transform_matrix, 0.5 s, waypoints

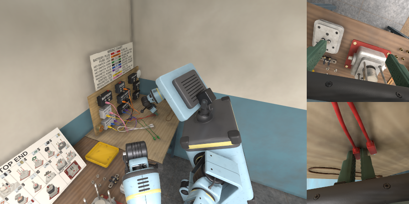R 467 -483 15, -39 -42 -82, 73 -68 0, 11. L 339 336 229, 0 0 -100, -1 100 0, 110. Base. Camera 194 680 870, 22 -83 -52, -96 -28 4
right matrix: 0.560 0.732 -0.388 0.467 0.602 -0.681 -0.416 -0.483 -0.569 -0.001 -0.822 0.015; gripper: 0.011
left matrix: -1.000 -0.009 0.001 0.339 -0.009 1.000 0.003 0.336 -0.001 0.003 -1.000 0.229; gripper: 0.110
base: 0.000 0.000 0.000

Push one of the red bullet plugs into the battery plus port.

right matrix: 0.475 0.813 -0.335 0.474 0.674 -0.581 -0.455 -0.474 -0.565 -0.010 -0.825 0.073; gripper: 0.000
left matrix: -1.000 -0.009 0.001 0.340 -0.009 1.000 0.003 0.336 -0.001 0.003 -1.000 0.229
